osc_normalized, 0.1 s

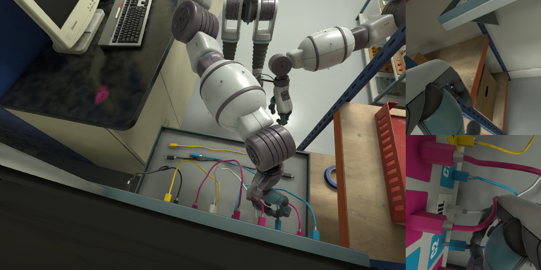R 925 135 913, 48 68 -55, -16 -54 -82, 0, tips 24 53 134, 29 70 136, 9 56 78. L 454 176 703, 0 0 -100, -88 -48 0, 16, tips 24 -32 133, 25 -84 135, 9 -54 93. Base. Camera 1015 -30 1539, -45 -14 -88, -15 99 -7

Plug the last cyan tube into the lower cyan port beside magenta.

[0.011, 0.005, -0.013, 0.000, 0.000, 0.000, 1.00, 0.000, 0.000, 0.000, 0.000, 0.000, 0.000, 0.000, 0.000, 0.000, 0.000, 0.000, 0.000, 0.000, 0.000, 0.000, 0.72, 0.000, 0.000, 0.000, 0.000, 0.000, 0.000, 0.000, 0.000, 0.000, 0.000, 0.000, 0.000]
